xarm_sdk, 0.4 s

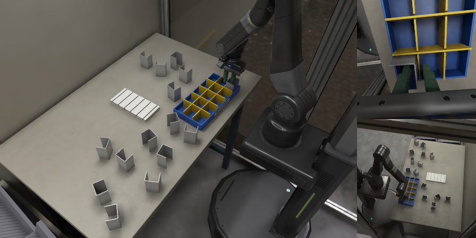R 370 -129 65, 0 0 -100, 100 -6 0, 24. Base. Camera -22 839 960, 38 -54 -75, -82 -57 0
arm.set_servo_cartesian([369.8, -128.8, 65.1, -180.0, -0.1, 86.3])
arm.set_gripper_position(182)
base.move(0.0, 0.0, 0.0)

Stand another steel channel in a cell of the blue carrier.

arm.set_servo_cartesian([370.0, -128.4, 71.6, -180.0, -0.1, 86.3])
base.move(-0.1, -0.1, 0.0)
